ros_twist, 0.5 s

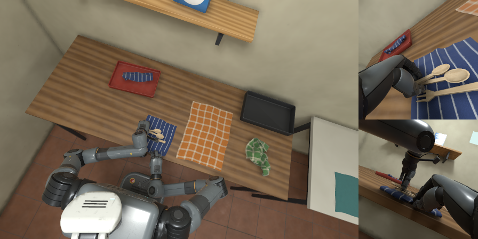R 352 -17 23, 65 38 -65, 70 2 71, 0, tips 15 38 125, 24 50 125, 6 50 125, -14 42 56. L 479 70 25, 0 -1 -100, -95 -30 0, 22, tips 17 -28 124, 25 -66 125, 6 -66 125, -13 -40 66. Base. Camera 201 -104 1146, 35 0 -94, 30 -95 11

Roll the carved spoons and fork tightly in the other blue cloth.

right_twist: {linear: {x: 0.000, y: 0.000, z: -0.001}, angular: {x: 0.00, y: -0.01, z: 0.01}}
right_gripper: {position: 0.000}
right_thumb: {thumb_x: 0.000, thumb_y: 0.000, thumb_z: 0.000}
right_index: {index_x: 0.000, index_y: 0.000, index_z: 0.000}
right_middle: {middle_x: 0.000, middle_y: 0.000, middle_z: 0.000}
right_ring: {ring_x: 0.000, ring_y: 0.000, ring_z: 0.000}
left_twist: {linear: {x: 0.000, y: 0.000, z: -0.002}, angular: {x: 0.00, y: 0.00, z: 0.00}}
left_gripper: {position: 0.017}
left_thumb: {thumb_x: 0.001, thumb_y: -0.009, thumb_z: 0.001}
left_index: {index_x: -0.001, index_y: 0.006, index_z: 0.000}
left_middle: {middle_x: 0.000, middle_y: 0.008, middle_z: 0.000}
left_ring: {ring_x: 0.000, ring_y: 0.000, ring_z: 0.000}
cmd_vel: {linear: {x: 0.000, y: 0.000}, angular: {z: 0.000}}
